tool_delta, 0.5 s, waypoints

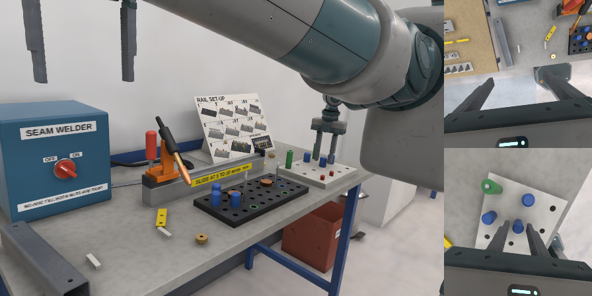R 445 390 1243, 0 100 -1, 82 0 -58, 45. L -212 45 520, 0 100 0, 71 0 71, 128. Base. Camera 444, 2 28 96, 100 -6 0

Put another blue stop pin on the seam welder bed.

R500501517500500500500 L500500500 B500500500
